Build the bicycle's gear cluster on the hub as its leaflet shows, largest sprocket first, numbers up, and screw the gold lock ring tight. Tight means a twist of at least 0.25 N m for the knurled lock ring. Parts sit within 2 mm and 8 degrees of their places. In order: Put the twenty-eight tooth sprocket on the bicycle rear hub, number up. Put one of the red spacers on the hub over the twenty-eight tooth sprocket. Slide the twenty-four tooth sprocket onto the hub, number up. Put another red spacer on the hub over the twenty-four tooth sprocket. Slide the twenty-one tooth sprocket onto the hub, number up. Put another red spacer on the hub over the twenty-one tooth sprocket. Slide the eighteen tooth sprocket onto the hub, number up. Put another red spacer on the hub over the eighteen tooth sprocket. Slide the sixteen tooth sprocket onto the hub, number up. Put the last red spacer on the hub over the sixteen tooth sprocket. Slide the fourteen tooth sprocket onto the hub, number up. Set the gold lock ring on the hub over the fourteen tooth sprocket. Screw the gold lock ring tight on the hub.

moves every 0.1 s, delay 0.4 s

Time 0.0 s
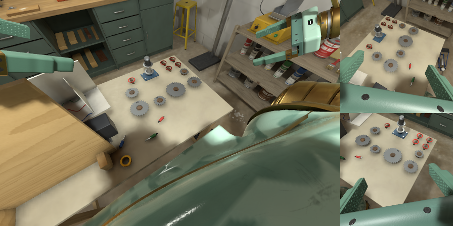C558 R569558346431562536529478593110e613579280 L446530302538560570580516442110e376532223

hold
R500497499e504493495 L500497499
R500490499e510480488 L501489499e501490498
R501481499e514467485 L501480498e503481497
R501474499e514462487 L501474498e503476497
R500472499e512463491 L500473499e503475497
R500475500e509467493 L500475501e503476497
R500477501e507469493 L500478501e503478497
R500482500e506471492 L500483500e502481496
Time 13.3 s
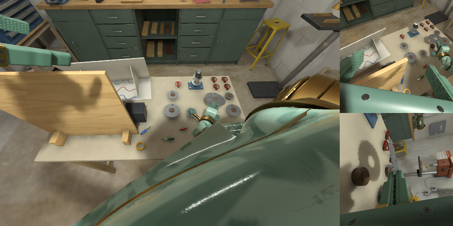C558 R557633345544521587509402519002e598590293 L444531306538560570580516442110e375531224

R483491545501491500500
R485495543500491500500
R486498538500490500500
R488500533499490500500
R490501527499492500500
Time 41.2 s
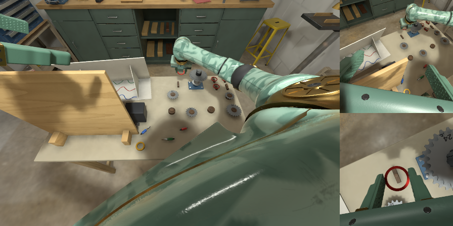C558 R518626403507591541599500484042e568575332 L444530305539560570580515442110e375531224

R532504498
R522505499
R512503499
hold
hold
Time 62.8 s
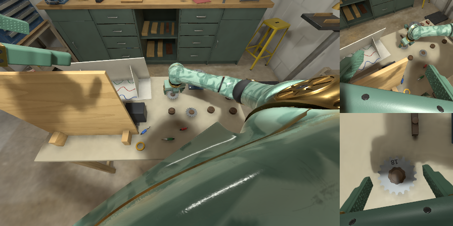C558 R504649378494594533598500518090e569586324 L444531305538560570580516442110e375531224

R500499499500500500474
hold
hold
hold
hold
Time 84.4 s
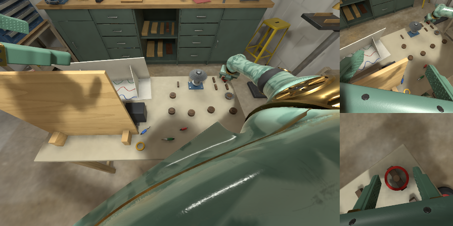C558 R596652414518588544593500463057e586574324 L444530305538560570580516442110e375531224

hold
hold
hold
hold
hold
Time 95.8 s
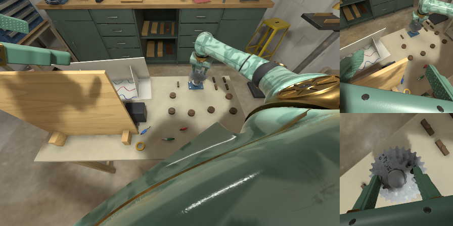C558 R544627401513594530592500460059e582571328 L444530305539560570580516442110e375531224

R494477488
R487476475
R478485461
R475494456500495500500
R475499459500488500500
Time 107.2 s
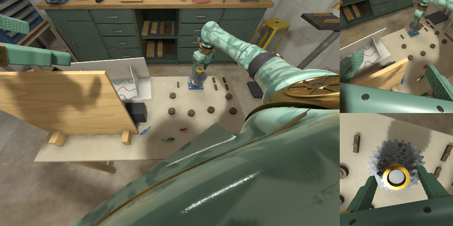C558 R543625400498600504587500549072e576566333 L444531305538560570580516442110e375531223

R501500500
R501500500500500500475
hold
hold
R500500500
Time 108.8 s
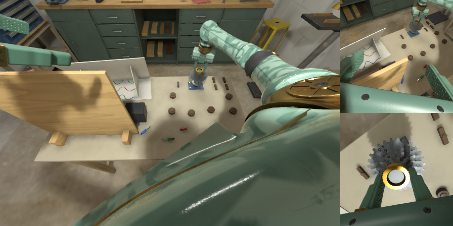C558 R544626400500600500595500469043e574565334 L444531305539560570580515442110e375531224

R502501499500557500500
R502501499500557500500
R502501499500557500500
R502501499499557500500
R502501498499557500500
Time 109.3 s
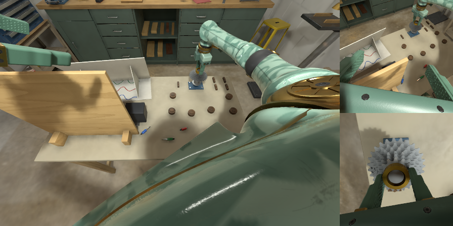C558 R543626400500600500512500401043e574565335 L444531305539560570580515442110e375531224

R502501498499556500500
R502501498499557500500
R501501498499557500500
R501501498500557500500
R501500498500557501500
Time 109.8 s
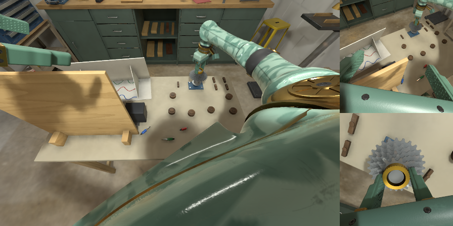C558 R543626400500600500420500440043e575564335 L444531305539560570580515442110e375531224

R501501498500557501500
R501500498499556501500
R500500498499557500500e501494501
R500500498500557500500
R500500498500556500500
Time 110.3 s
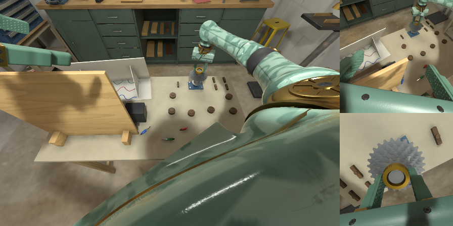C558 R543626400500600501404500529043e575563335 L444531305539560570580515442110e375531224

R500500498500544500519
R500500499500523500500
hold
hold
R500500499500487500500
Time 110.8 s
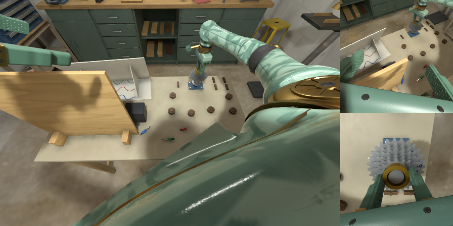C558 R544626400500600500486500599043e575561335 L444531305538560570580516442110e375531224

R500500499500466500500
R501499500500450500500
R500499500500445500500
R500500500500444500500
R500500500500443500500
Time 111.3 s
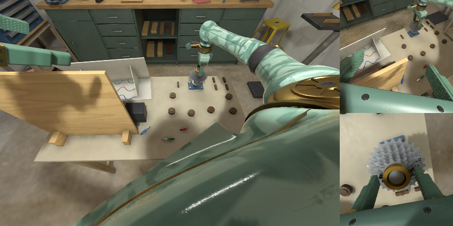C558 R544626400500600500500500600062e576561335 L444531305538560570580516442110e375531224

R500499499500443500500
R500499499500444500500
R500500499500444500500
R500500500500444500500
R500500500500444500500
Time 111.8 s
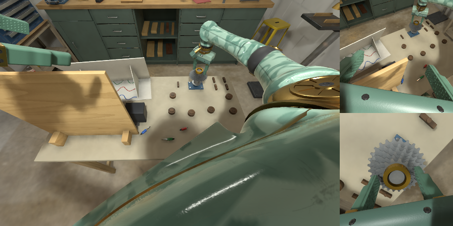C558 R544626400500600500417500555062e575562335 L444531305539560570580516442110e375531224

R500499500500444500500
R500499499500444499500
R501499500501444500500
R500500500501444500500
R500500499500444500500
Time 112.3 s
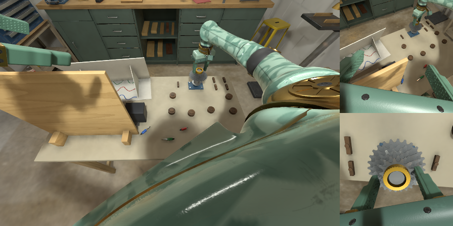C558 R544626400500600500410499457062e575564335 L444531305539560570580516442110e375531224

R500500499500444500500
R500499500500444500500
R500499500501444500500
R500499500501444500500
R501500499500444499500
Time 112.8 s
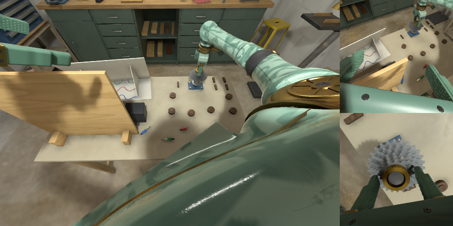C558 R544626400500600500490500400062e574565335 L444531305538560570580516442110e375531224

R500500499500444499500
R500500500500444500500
R500499500500444500500
R501499500500443500500
R500500500500443500500
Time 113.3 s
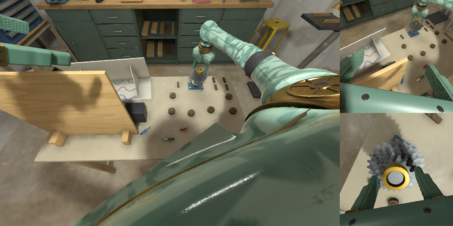C558 R544626400500600500580500440062e574566334 L444531305538560570580516442110e375531224

R500500500500456500500
R500499499500478500500
R500499499
hold
R500500500500501501468
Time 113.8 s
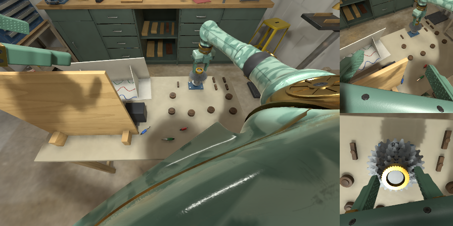C558 R544626400500600500596500528062e573567334 L444531305538560570580516442110e375531224

hold
R500499500500500500500
hold
hold
hold
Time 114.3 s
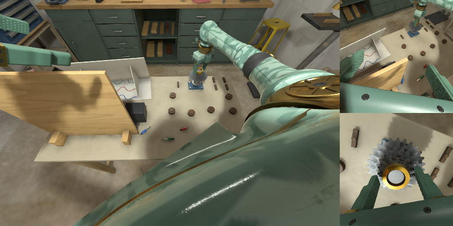C558 R544626400500600500583500555058e573567334 L444531305538560570580516442110e375531224

hold
R501499500501523500500
R501499500501546500500e503496501
R501499500500556500500
R501499500500556500500
R501499500500557500500
R501499500500557500500
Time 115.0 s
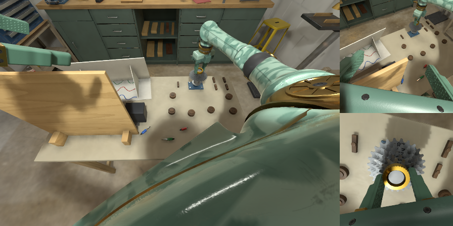C558 R543626400499600500593501536043e573567334 L444531305539560570580516442110e375531224

R501499500500556500500
R501499500500556500500
R502499500499556500500
R502499499499557500500
R502499499500557500500
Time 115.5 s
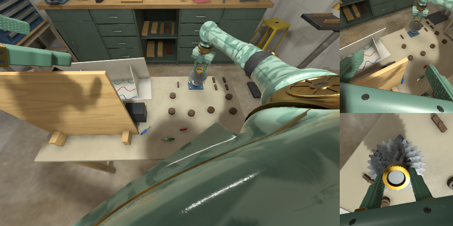C558 R543626400500600500579500438043e574566334 L444531306539560570580515442110e375531224

R502499499500556499500
R502499499499556500500
R502499499499557500500
R502499499499557500500
R502499498499556500500
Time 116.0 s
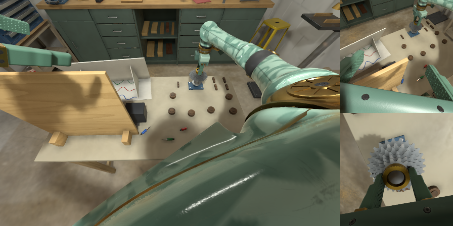C558 R543626400499600500498500400043e575565334 L444531305539560570580515442110e375531223

R502499498499556500500
R501499498499557500500
R501499498500556500500e502495502
R501499498500556500500
R501499498500556501500
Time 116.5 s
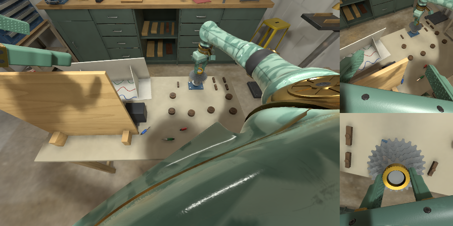C558 R543626400500600500409500459043e575564334 L444531305539560570580515442110e375531223

R501499498499556501500
R501499498499556501500
R500499498500556500500
R500499498500557500500
R500499499500553500519
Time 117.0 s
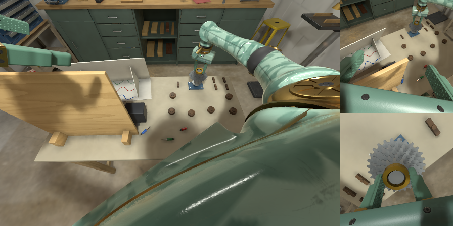C558 R544626400500600500418500558043e575563335 L444531305539560570580515442110e375531223

R500499499500534500500
hold
hold
R500500499500496500500
R500500499500477500500
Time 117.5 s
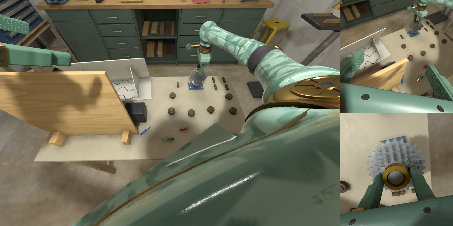C558 R544626400500600500502500600061e575562335 L444531305538560570580516442110e375531224

R501500499500456500500
R500500500500446500500
R500499500500444500500
R500499500500444500500
R500500499500443500500
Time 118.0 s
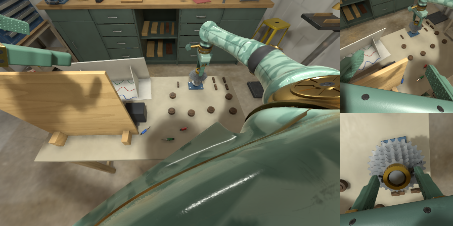C558 R544626400500600500485500599062e575562335 L444531305539560570580516442110e375531224

R500500499500443500500
R500500499500444500500
R500499500500444500500
R500499500500444500500
R501500500500444500500
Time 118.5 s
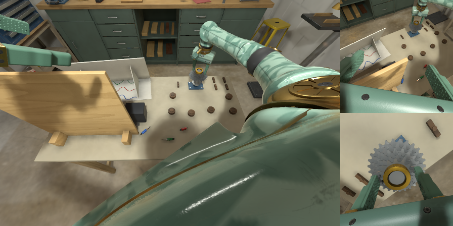C558 R544626400500600500407500538062e575563335 L444531305539560570580516442110e375531224

R501500500500444500500
R500500499501444500500
R500499499501444500500
R500499500500444499500
R500499500500443499500
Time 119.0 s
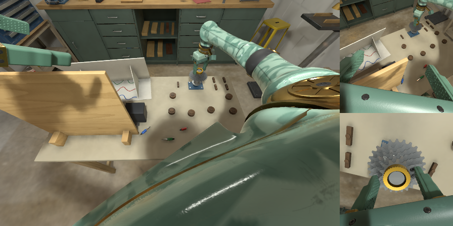C558 R544626400500600500420499440062e574564335 L444531305539560570580516442110e375531224

R500500500500444500500
R500499500500444500500
R500499499500444500500
R500500499501444500500
R500500500501445500500
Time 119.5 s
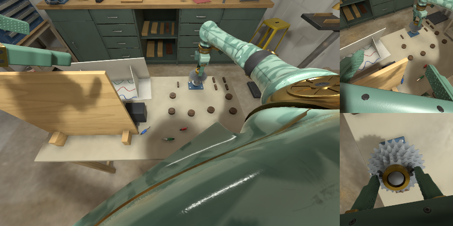C558 R544626400500600500510500401062e574565335 L444531305539560570580515442110e375531224

R501499500500444500500e501498501
R500499500500444500500
R500500500500444500500
R500500499500444500500
R501500499500448500500
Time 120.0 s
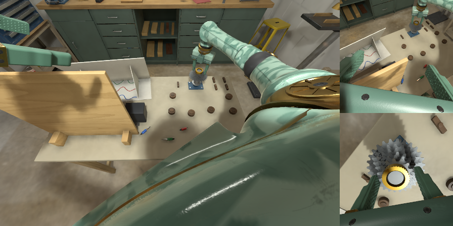C558 R543626400500600500590500457062e574566334 L444531305539560570580516442110e375531224

R501499500500467500500
R500499500500487500500
hold
R500500499500500500468
hold
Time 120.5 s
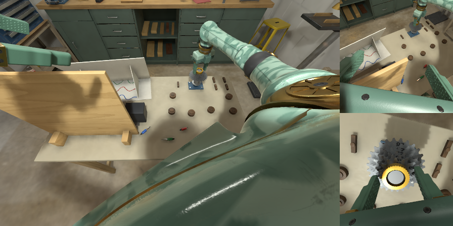C558 R544626400500600500586500551062e574566334 L444531305539560570580516442110e375531224

hold
hold
hold
hold
hold
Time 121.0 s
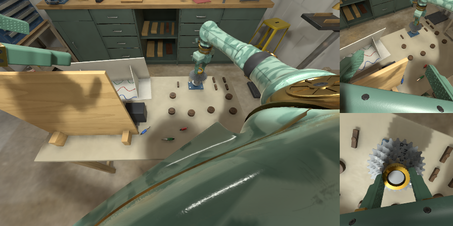C558 R544626400500600500584500555043e574566334 L444531305539560570580516442110e375531224

R500499500500523500500
R500500500500546500500
R501500500500556500500
R501499500500557500500
R501499500500557500500
R501499500500556500500
R501500500500556500500
R501500500500556500500
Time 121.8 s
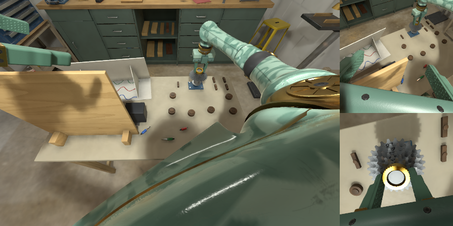C558 R544626400500600500600500494043e574566334 L444531305539560570580516442110e375531224

R502499500500556500500
R502499500500556500500
R502499499500556500500
R502499499500556500500
R502500499500556499500
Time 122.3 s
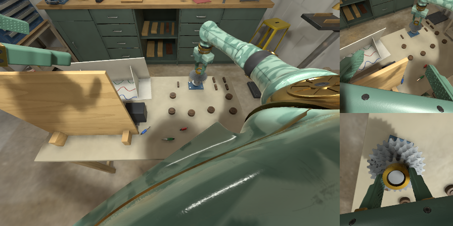C558 R543626400500600500546500411043e574565335 L444531305539560570580515442110e375531224

R502500499500556499500
R502500499500556500500
R502499498500556500500
R502499498499556500500e502495501
R502500498499556500500
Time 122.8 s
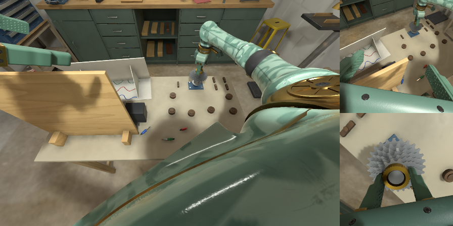C558 R543626400500600500448500414043e574565334 L444531305539560570580515442110e375531224

R501500498499557500500
R501500498499556500500
R501499498500556500500
R501499498500556500500
R501499498500556501500
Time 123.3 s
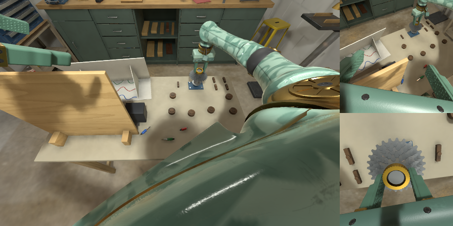C558 R544626400500600500400500500043e575563335 L444531305539560570580515442110e375531224

R500499498500556501500
R500500498500556500500
R500500498500553500519
R500499499500534500500
R500499499
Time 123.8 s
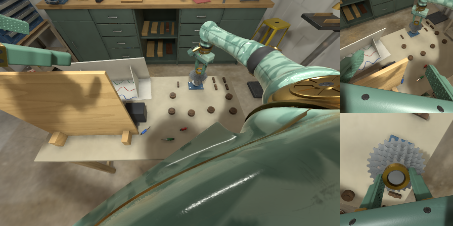C558 R544626400500600500449500586043e575562335 L444531305539560570580515442110e375531223

hold
R500500500500496500500
R500500500500477500500
R500499500500456500500
R499499499500446500500
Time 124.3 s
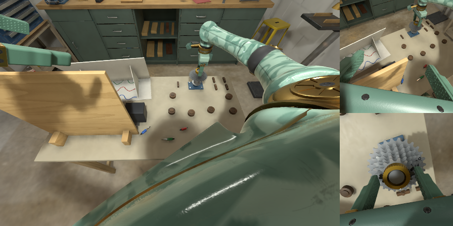C558 R544626400500600500507500600062e575562335 L444531305538560570580516442110e375531224

R499500499500445500500
R500500499500443500500
R501500500500443500500
R501499500500444500500
R500499500500445500500
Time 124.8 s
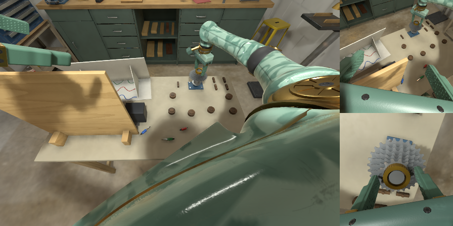C558 R543626400500600500448500585062e575563335 L444531305538560570580516442110e375531224

R500499500500444500500
R500500499500444500500
R500500499500444500500
R500500499500444500500
R501500500500444499500
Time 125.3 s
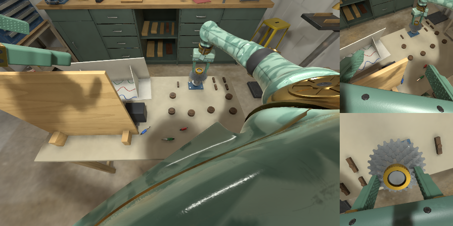C558 R544626400500600500400500499062e575564335 L444531305539560570580516442110e375531224

R500499500501444500500
R500499500501444500500e502498500
R500499499500444500500
R500499500500444500500
R500500500500444500500
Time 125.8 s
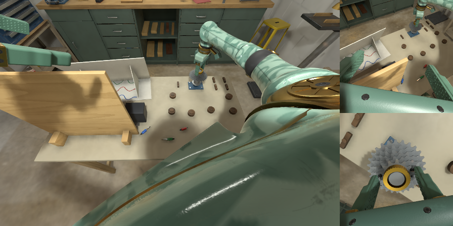C558 R544626400500600500450500414062e574565335 L444531305538560570580516442110e375531224

R500500500501444500500
R500500499501443500500
R500499499500444500500
R500499500500445500500
R500500500500444500500
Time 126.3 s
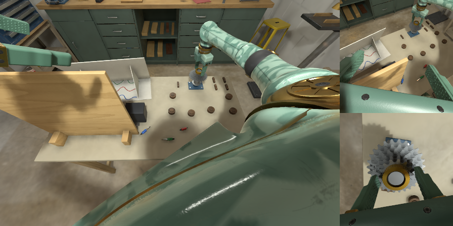C558 R544626400500600500548500412062e574565335 L444531305539560570580515442110e375531224

R501500499501444500500
R501500499501443500500
R501499500500447500500
R500499500500467500500
R500499500500487500500
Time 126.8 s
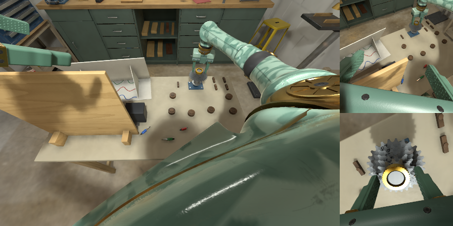C558 R543626400500600499600500496062e574566334 L444531305539560570580515442110e375531224

hold
R500500500500501500468
hold
hold
hold
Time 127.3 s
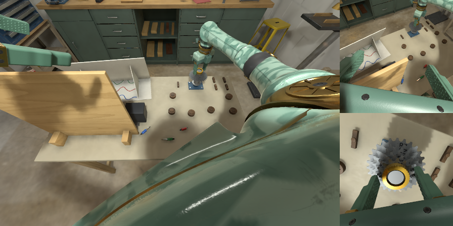C558 R544626400500600500584500554062e574567334 L444531305539560570580515442110e375531224

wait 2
R500499500500522500500
R500499500500545500500
R501499500500555500500
R501499500500556500500
R501499500500555500500
